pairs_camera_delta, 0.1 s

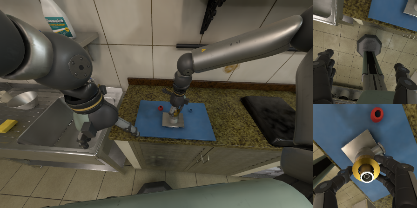R 108 42 617, -1 65 76, 55 -63 54, 51, tips 0 -33 144, 23 28 146, 0 36 147, -23 29 146. L -138 98 324, 0 67 74, 99 -8 7, 126, tips 0 76 145, 23 -74 147, 0 -74 147, -23 -74 147. Base. Camera 608, 0 -67 -74

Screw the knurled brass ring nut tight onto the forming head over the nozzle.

R: position x=+0 y=+3 z=+4 rotation rx=-0.1 ry=+0.3 rz=+1.1 grip=-15 thumb thumb_x=+0 thumb_y=+14 thumb_z=-3 index index_x=+0 index_y=-4 index_z=-1 middle middle_x=+0 middle_y=-15 middle_z=-3 ring ring_x=+0 ring_y=-6 ring_z=-1 | L: position x=+0 y=+0 z=+0 rotation rx=+0.0 ry=+0.1 rz=+0.0 | base forward=+0 left=+0 turn_left=+0.0
